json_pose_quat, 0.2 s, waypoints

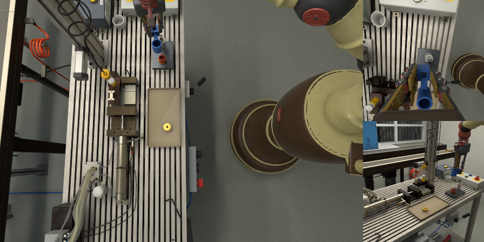R 772 -195 187, 1 0 -100, -95 -30 -1, 28. Camera 610 251 985, 2 -15 -99, -99 -14 0
{"arm": {"position": [0.772, -0.195, 0.187], "rotation": [0.002, -0.805, 0.593, -0.003], "gripper": 0.028}}

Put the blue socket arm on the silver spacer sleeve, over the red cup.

{"arm": {"position": [0.775, -0.217, 0.188], "rotation": [0.004, -0.768, 0.641, -0.003], "gripper": 0.000}}
